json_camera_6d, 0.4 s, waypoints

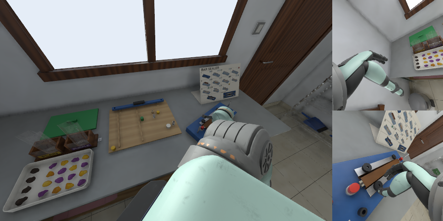R 300 85 708, -4 69 72, 54 -59 60, 34, tips 12 16 104, 20 63 105, 5 62 105. L -496 140 -18, -4 69 72, 79 47 -40, 81, tips 13 10 103, 18 -89 104, 3 -90 105. Base. Head -52 44. Camera 1450, 4 -70 -72
{"right": {"position": [0.300, 0.085, 0.708], "rotation": [-0.842, -0.411, 0.348, 0.538, -0.594, 0.599], "gripper": 0.034, "thumb": [0.012, 0.016, 0.104], "index": [0.020, 0.063, 0.105], "middle": [0.005, 0.062, 0.105]}, "left": {"position": [-0.496, 0.140, -0.018], "rotation": [0.617, -0.547, 0.566, 0.786, 0.468, -0.405], "gripper": 0.081, "thumb": [0.013, 0.010, 0.103], "index": [0.018, -0.089, 0.104], "middle": [0.003, -0.090, 0.105]}, "base": [0.000, 0.000, 0.000], "head": [-0.906, 0.767]}

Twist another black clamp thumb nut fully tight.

{"right": {"position": [0.296, 0.103, 0.720], "rotation": [-0.859, -0.392, 0.329, 0.510, -0.603, 0.613], "gripper": 0.034, "thumb": [0.012, 0.016, 0.104], "index": [0.020, 0.062, 0.105], "middle": [0.006, 0.062, 0.105]}, "left": {"position": [-0.496, 0.140, -0.018], "rotation": [0.617, -0.546, 0.566, 0.786, 0.467, -0.406], "gripper": 0.081, "thumb": [0.013, 0.010, 0.103], "index": [0.018, -0.089, 0.104], "middle": [0.003, -0.090, 0.105]}, "base": [0.000, 0.000, 0.000], "head": [-0.906, 0.767]}
